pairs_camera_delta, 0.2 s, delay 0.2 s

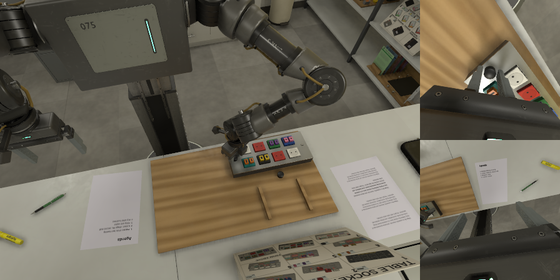R -379 33 604, 5 55 84, -98 20 -7, 110. L 100 69 992, 4 55 84, 70 -61 37, 32. Base. Camera 935, -4 -55 -84

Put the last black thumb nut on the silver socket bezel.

R: position x=+0 y=+0 z=+0 | L: position x=+0 y=-1 z=-3 rotation rx=+0.0 ry=-0.1 rz=-0.1 grip=+8 | base forward=+0 left=+0 turn_left=+0.0
